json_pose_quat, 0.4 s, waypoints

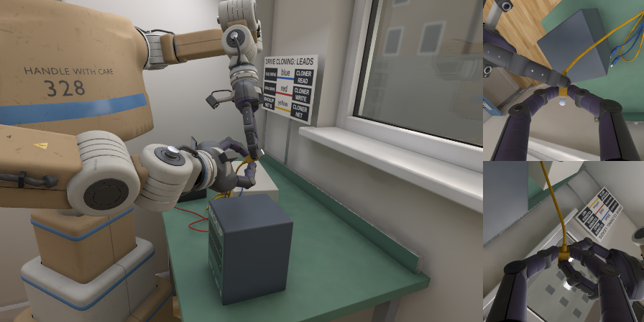R 456 52 267, 11 98 -17, -64 20 74, 9, tips 0 -13 145, 0 13 146. L 464 65 281, 33 -35 -88, -22 87 -43, 7, tips 0 12 145, 0 -12 146. Base. Camera 652 -433 446, -37 87 -33, 91 41 4
{"right": {"position": [0.456, 0.052, 0.267], "rotation": [0.260, -0.227, 0.730, 0.590], "gripper": 0.009, "thumb": [0.000, -0.013, 0.145], "index": [0.000, 0.013, 0.146]}, "left": {"position": [0.464, 0.065, 0.281], "rotation": [0.142, -0.145, 0.958, -0.204], "gripper": 0.007, "thumb": [0.000, 0.012, 0.145], "index": [0.000, -0.012, 0.146]}, "base": [0.000, 0.000, 0.000]}

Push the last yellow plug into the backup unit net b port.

{"right": {"position": [0.457, 0.051, 0.268], "gripper": 0.000, "thumb": [0.000, 0.013, 0.131], "index": [0.000, -0.021, 0.124]}, "left": {"gripper": 0.012, "thumb": [0.000, 0.015, 0.146], "index": [0.000, -0.015, 0.146]}}
